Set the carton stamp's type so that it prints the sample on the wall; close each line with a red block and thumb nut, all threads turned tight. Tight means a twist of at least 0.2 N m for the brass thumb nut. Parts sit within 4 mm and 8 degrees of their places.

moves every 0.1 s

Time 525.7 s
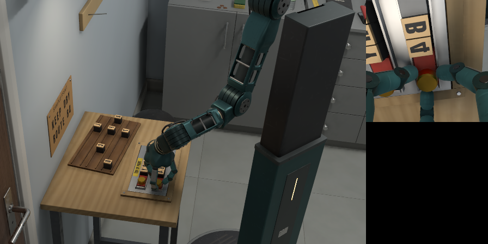C535 R495802583500600500569500428030t500477652i520511652m479512653e555738616

Rt500497501i502501501
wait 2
R500490500
R500479501t500497500i503502500m498501499
R499472505t500491500i508505500m493504499
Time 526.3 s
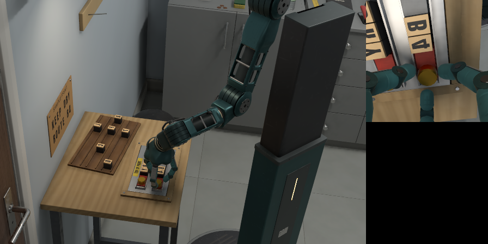C535 R495798583500600500569500428034t500475652i522512652m478513653e555738616

R499470511502499499500t500486500i512507500m488507500
R498468519506497498500t500485500i514508500m486508500
R496468526510496498500
R496469530511495498500
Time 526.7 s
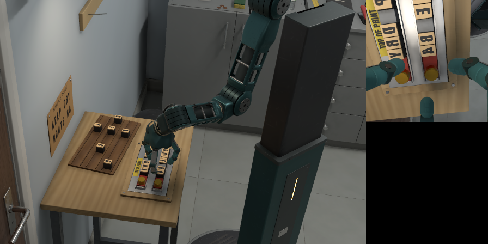C535 R494785590501600508572504431065t500459652i535520652m465520652e555739617

R496470531510495498500t500498500
R496470532510496498500
R496470532510496498500
R496469531510496498500
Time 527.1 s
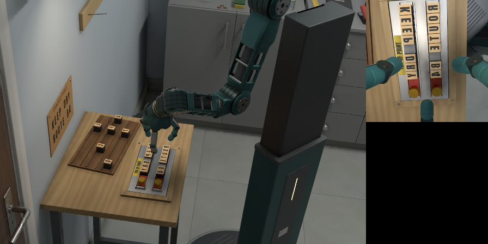C535 R493772604503598522576511437069t500457652i537522652m463522652e554739619

R496471530510496498500
R496476524509496498500
R497483518506497499500
R499491509
